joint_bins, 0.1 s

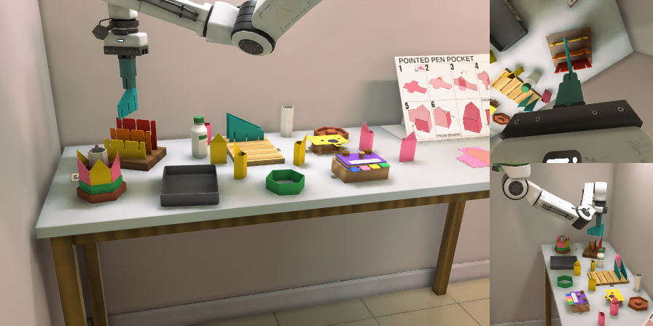R joints -146 -57 116 83 53 -107 100, 930 -38 200, -1 1 -100, 90 44 0, 1. Torso joints 440. Base. Camera -3 646 443, 58 -72 -38, -77 -63 1

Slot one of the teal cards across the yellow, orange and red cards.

128 128 128 128 128 128 128 0 128 128 128 128
